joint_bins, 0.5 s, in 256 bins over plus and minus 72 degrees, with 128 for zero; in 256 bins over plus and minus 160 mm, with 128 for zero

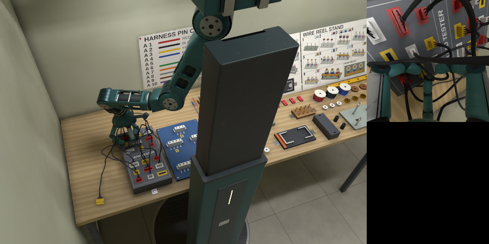R joints -57 14 69 -18 -104 -80, 228 270 842, -41 4 -91, -58 75 30, 30, tips 0 -23 136, 21 12 137, -20 12 137. Torso joints 828. Base. Camera -630 386 1924, 61 -26 -75, -38 -93 2

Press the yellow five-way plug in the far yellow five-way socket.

128 128 126 128 129 128 54 128 128 129 128 128 128 127 128 128 128 128 128 128
